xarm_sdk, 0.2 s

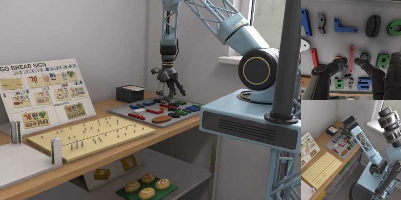R 646 -324 50, 1 -1 -100, -9 -100 1, 19, tips 0 -22 176, 30 119 162, 0 20 179, -30 125 157. Camera -266 1140 490, 55 -80 -25, -82 -58 3
arm.set_servo_cartesian([645.8, -323.8, 50.1, 179.4, -0.4, -4.9])
arm.set_gripper_position(105)
arm.move_thumb(0.0, -21.9, 175.5)
arm.move_index(30.3, 118.9, 162.1)
arm.move_middle(0.0, 20.1, 178.6)
arm.move_ring(-30.3, 124.6, 157.0)

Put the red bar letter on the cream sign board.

arm.set_servo_cartesian([649.6, -325.1, 42.0, 179.4, -0.4, -4.9])
arm.move_thumb(0.0, -22.7, 176.0)
arm.move_index(30.3, 124.4, 156.5)
arm.move_middle(0.0, 20.2, 178.3)
arm.move_ring(-30.3, 125.0, 157.3)
